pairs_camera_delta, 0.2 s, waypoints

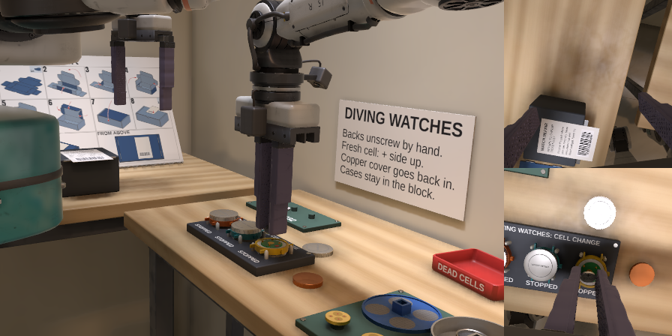R 26 74 737, -3 98 21, 55 19 -82, 20. L -221 -133 1088, -3 98 20, 78 15 -61, 128. Base. Camera 277, 3 -98 -20

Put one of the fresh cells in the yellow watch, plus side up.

R: position x=+0 y=+7 z=+0 rotation rx=-0.3 ry=+0.0 rz=+0.2 grip=-1 | L: position x=+0 y=+0 z=+0 | base forward=+0 left=+0 turn_left=+0.0
